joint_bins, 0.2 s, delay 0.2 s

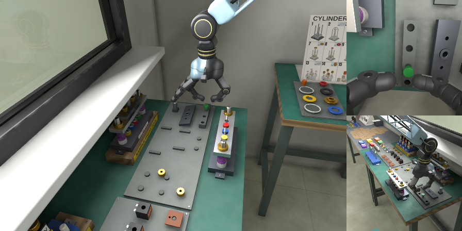R joints 28 60 23 77 -28 50 -5, 830 -195 76, -3 0 -100, 99 15 -3, 21, tips 0 -24 158, 30 124 157, 0 21 160, -30 124 157. Torso joints 568. Camera 611 511 561, 37 -71 -60, -90 -42 -7

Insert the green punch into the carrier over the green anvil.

128 129 128 127 128 128 128 36 128 128 128 128 128 128 128 128 128 128 128 128 128
